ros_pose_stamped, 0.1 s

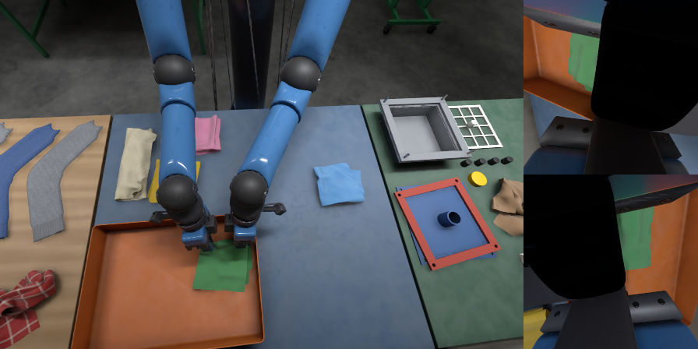R 670 -98 42, 35 15 -93, 93 9 36, 4. L 661 -10 41, 36 -9 -93, -93 -9 -36, 4. Base. Camera 738 10 704, -39 5 -92, 0 100 6
right_pose: {position: {x: 0.6704, y: -0.0983, z: 0.0425}, orientation: {x: 0.653, y: 0.733, z: 0.175, w: 0.080}}
right_gripper: {position: 0.0045}
left_pose: {position: {x: 0.6614, y: -0.0100, z: 0.0415}, orientation: {x: -0.719, y: 0.668, z: -0.166, w: 0.094}}
left_gripper: {position: 0.0045}
base: {forward: 0.0000, left: 0.0000, turn_left: 0.000}

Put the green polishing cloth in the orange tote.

right_pose: {position: {x: 0.6606, y: -0.0997, z: 0.0358}, orientation: {x: 0.657, y: 0.735, z: 0.157, w: 0.061}}
right_gripper: {position: 0.0058}
left_pose: {position: {x: 0.6509, y: -0.0109, z: 0.0347}, orientation: {x: -0.723, y: 0.670, z: -0.152, w: 0.076}}
left_gripper: {position: 0.0065}
